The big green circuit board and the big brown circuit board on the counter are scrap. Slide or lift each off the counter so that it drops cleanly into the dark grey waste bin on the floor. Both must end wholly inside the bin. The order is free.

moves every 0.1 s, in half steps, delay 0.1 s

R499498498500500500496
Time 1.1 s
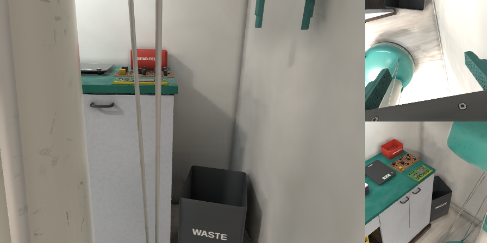C518 R561498427500600500599500510110e557440374

R483502503
R461508512500500500489
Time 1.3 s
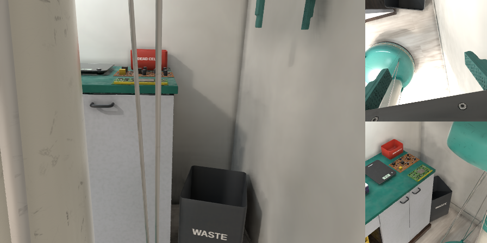C518 R561498427500600500599500510110e557440374

R436516522
R417524529500500500492
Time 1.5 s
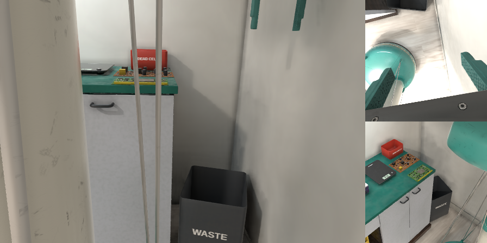C518 R556499429500600500599500510099e556441375

R404526535
R401526537500500500493
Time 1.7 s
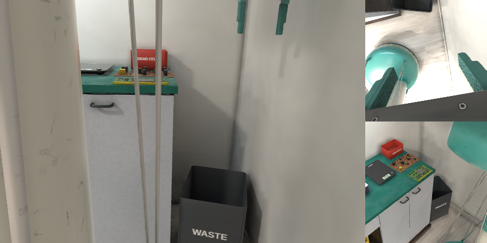C518 R546502433500600500599500510092e553444378

R402524539
R399526538501500502493
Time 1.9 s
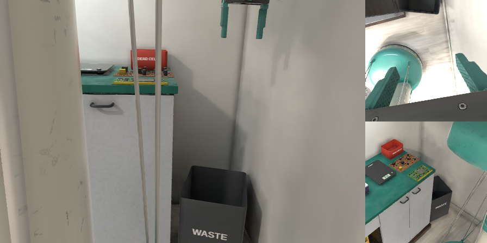C518 R536505437500600499599500510085e548447384

R399526538
R400526535502500499492e448516550
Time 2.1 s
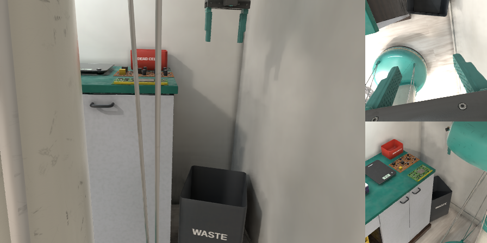C518 R525508442500600499599500510078e543451389

R401526537e447510551
R401524537
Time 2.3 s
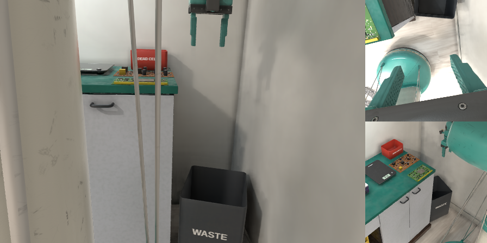C518 R514512446501600500600500510070e537453395

R402524536
R400526535
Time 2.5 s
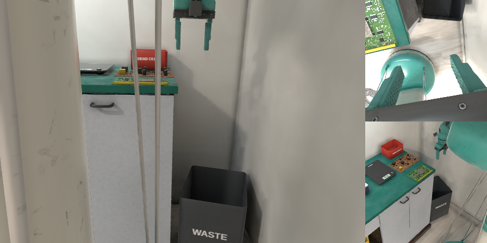C518 R504515450501600500599499510070e531455401

R402528536
R402530536
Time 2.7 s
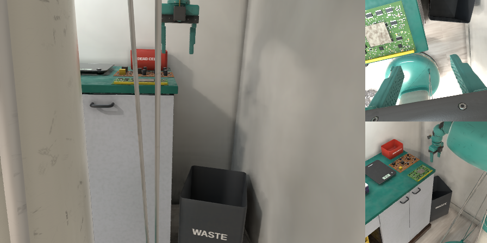C518 R494518454501600499600500510070e523458406

R407538535
R415550530
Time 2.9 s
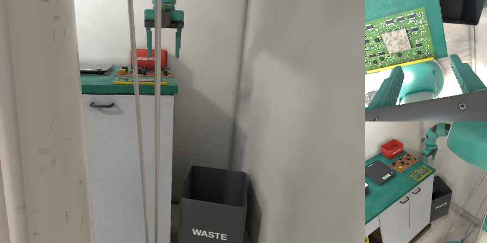C518 R483522458501600499600500510070e514461412

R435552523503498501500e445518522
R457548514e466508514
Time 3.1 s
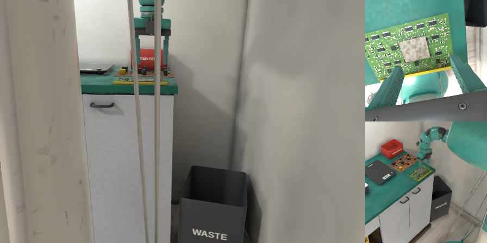C518 R475528461500600499599500510070e506464415

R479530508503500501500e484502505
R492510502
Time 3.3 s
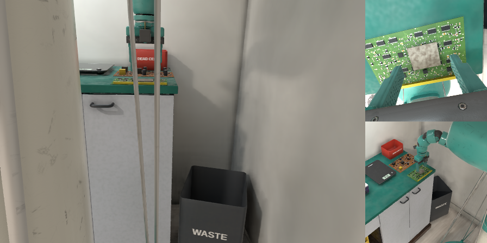C518 R471533462500600499599500511070e501465417

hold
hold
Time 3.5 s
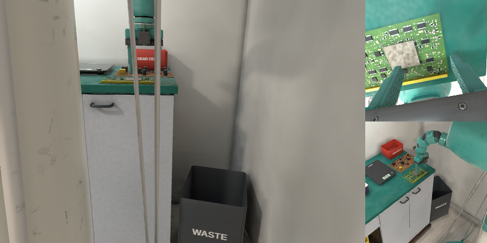C518 R471534463500600499599500511070e501465417

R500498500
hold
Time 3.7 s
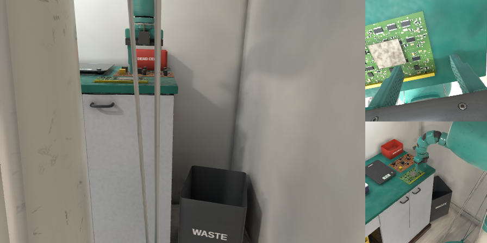C518 R471534463500600500599500511070e501465417

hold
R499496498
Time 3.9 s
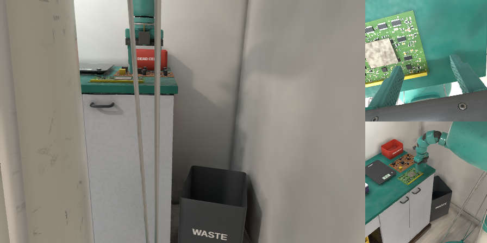C518 R471534463500600500599500511070e501465417

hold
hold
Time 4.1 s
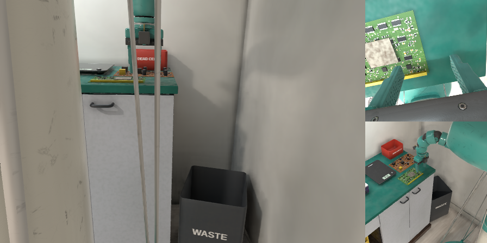C518 R471534463500600500599500511070e501465417

R495498499
R478490502
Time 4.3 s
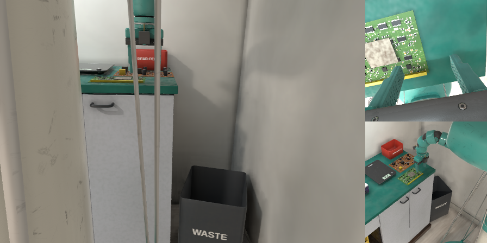C518 R471534463500600500599500510070e501465417

R456484508
R435490516
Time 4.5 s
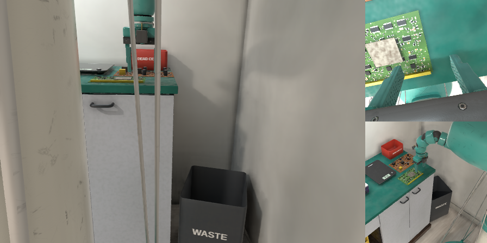C518 R468532463500600500599500511070e500465418

R424504518
R432514511
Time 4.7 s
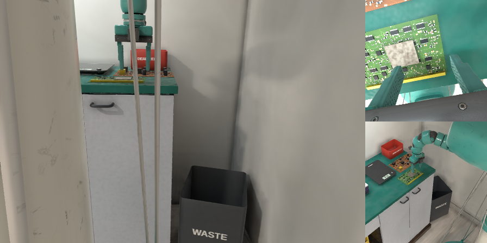C518 R460532466500600500599500510070e494465420

R450516507
R474510504
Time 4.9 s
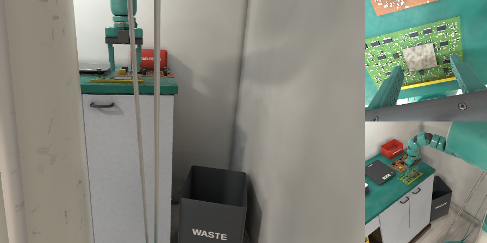C518 R454534467500600499599500511070e486466422

hold
R497498499
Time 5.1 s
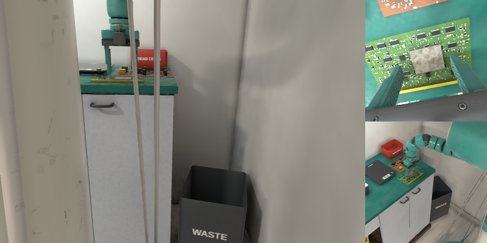C518 R452535467500600499599500510070e483466423

hold
hold
hold
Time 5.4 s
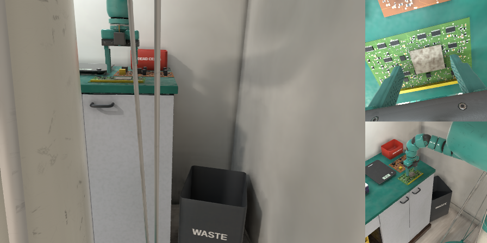C518 R452535467500600500599500511070e483466423

R499502498
R499506498
R499508498
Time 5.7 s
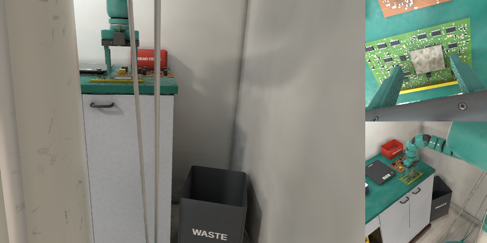C518 R452535467500600500599500510070e483466423

R499508498
R498510497
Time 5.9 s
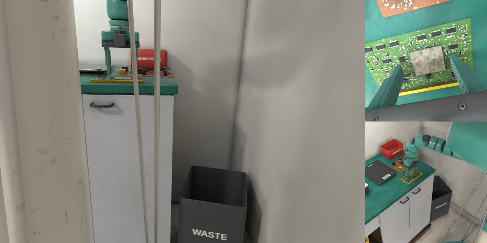C518 R452536467500600500599500510070e483467422

R498510497
R499510498
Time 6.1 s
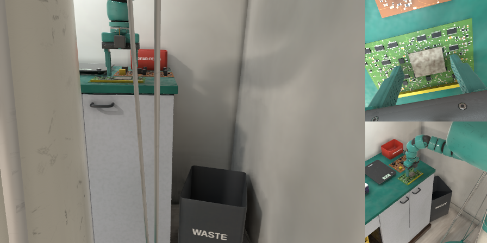C518 R452538467500600500599500511070e483468422

R499508498
R499508498
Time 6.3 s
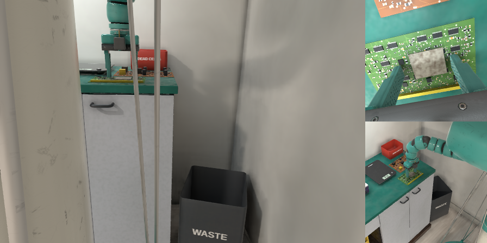C518 R452539467500600500599500511070e482468422

R499508498
R499498498
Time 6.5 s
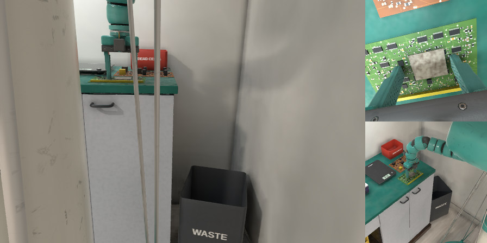C518 R452540467500600500599500511070e482468422

hold
hold
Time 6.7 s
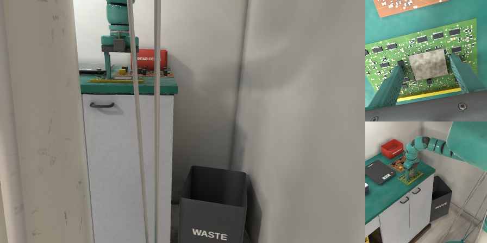C518 R452539467500600500599500511070e482468422

hold
hold
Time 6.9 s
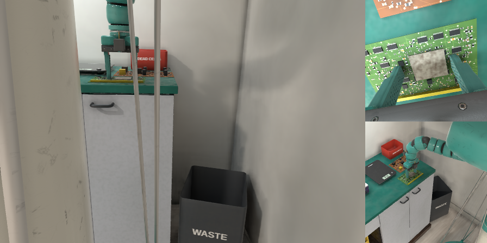C518 R452540467500600500599500511070e482468422

hold
R500500500500500500496
R499502498500500500460
R499502498500500500460
R499502498500500500460
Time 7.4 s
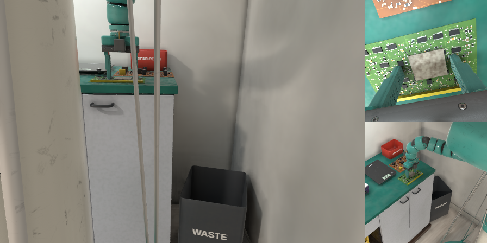C518 R452540467500600500599500511070e482468422

R501502497500500500460
R500502496500500500460
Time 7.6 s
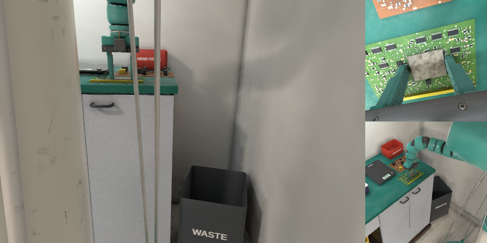C518 R452540467500600500599500511049e482468422

R500502496500500500490
R499500498500500500490
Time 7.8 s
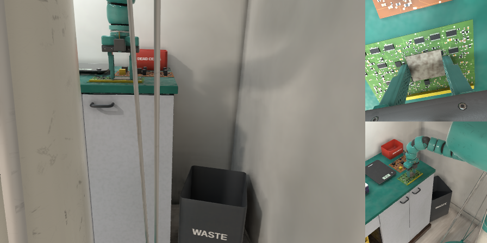C518 R452540467500600500599500511049e482468422

R499490498500500500490
R499474498
R499456498
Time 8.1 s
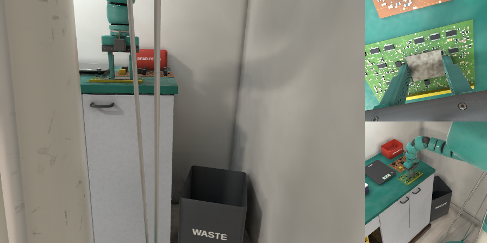C518 R452539467500600500599500511049e482468422

R499450498e512474509
R497466499e508476509
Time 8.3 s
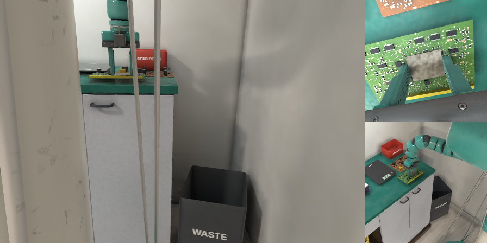C518 R452535467500600500599500511049e484467422

hold
R498496497
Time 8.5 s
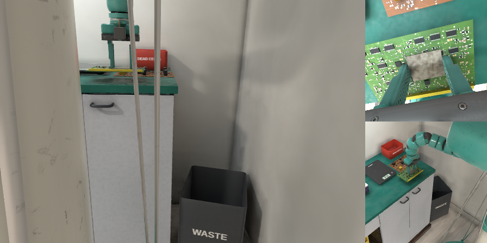C518 R452531467500600500599500511049e485464423

hold
R499498498
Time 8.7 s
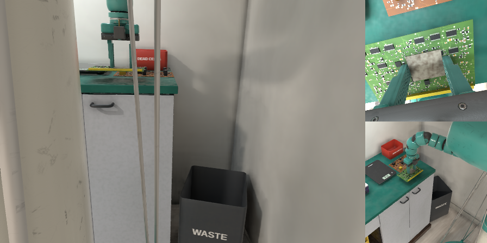C518 R452531467500600500599500511049e485464423

hold
hold
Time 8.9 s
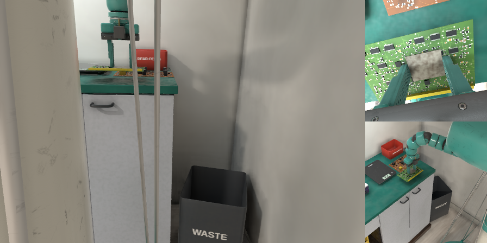C518 R452531467500600500599500511049e485464423

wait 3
R496498498
hold
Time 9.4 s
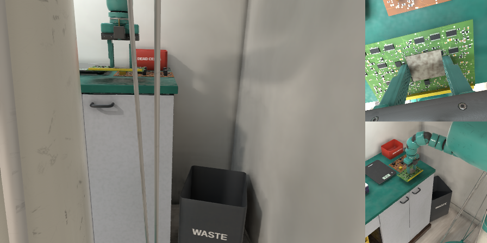C518 R452531467500600500599500511049e485464423

hold
hold
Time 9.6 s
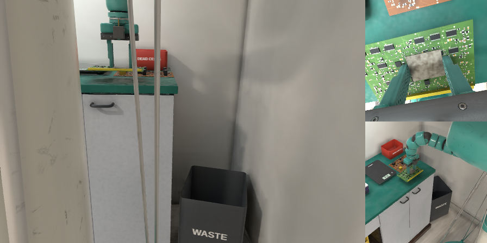C518 R451531467500600500599500511049e484464423

R524496502502502499500
R554496507504504500500
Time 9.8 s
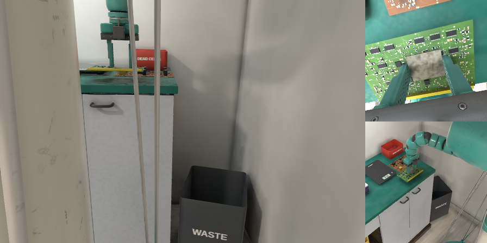C518 R452531467500600500599500511049e484464423

R580496512504506500500
R596494516507508500500
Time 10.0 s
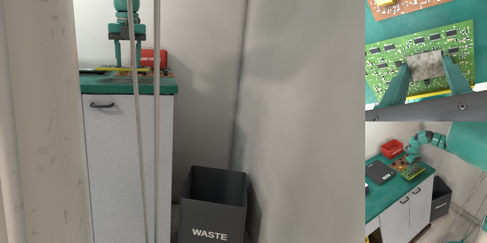C518 R459530468500600502600500509049e489463422

R605494518507510500500
R608494516507508500500
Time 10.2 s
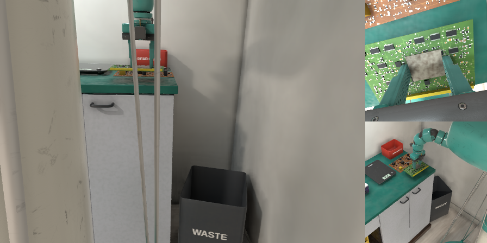C518 R471530470500600504600499505049e496463421

R608494516506508499500
R608494516508508498500
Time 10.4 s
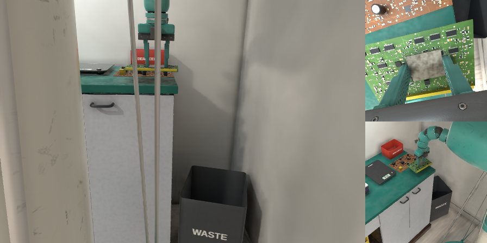C518 R482529472500600507600500502049e504462419

R606494517508508498500
R606494517507508500500e552504485
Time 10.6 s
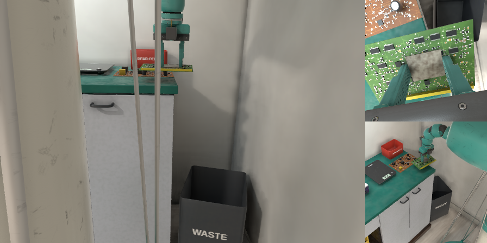C518 R494529474501600509600499499049e511461417

R609494518507510500500e549510484
R611494517509510499500e547500488
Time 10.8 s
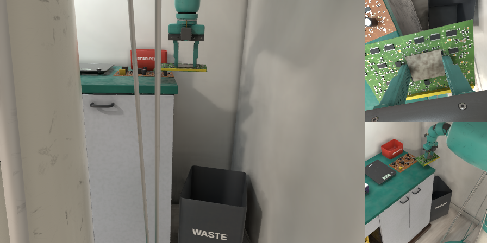C518 R506528476501599511600500496049e517461416

R610500515510510497500
R605506516510510497500
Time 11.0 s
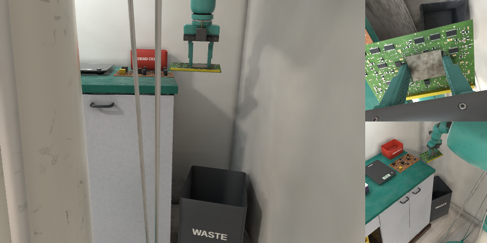C518 R518529478501599514600500492049e522461415

R597528518511510498500
R585552516511510498500
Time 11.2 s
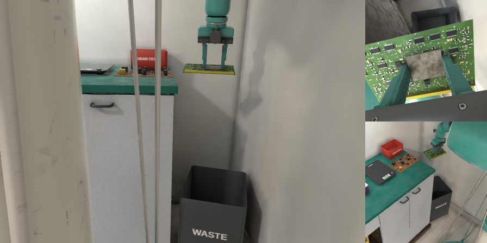C518 R529530480502599517599499489049e526461414

R558576511510510497500
R531594505508508498500
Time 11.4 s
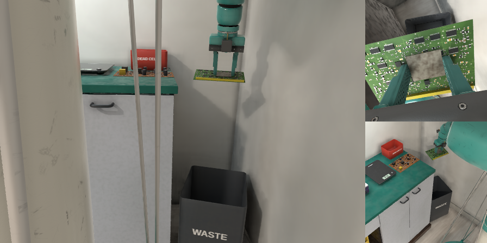C518 R538538482503598520599500485049e527463415

R510602501508506498500
R503598501507506496500
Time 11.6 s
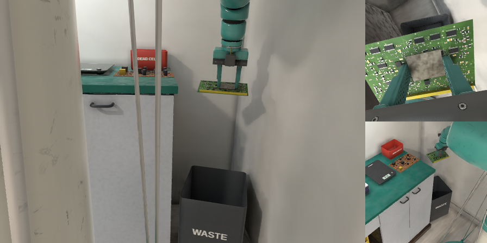C518 R541549483503598522598501482049e524468417

R497580499505506497500
R493558497503504498500
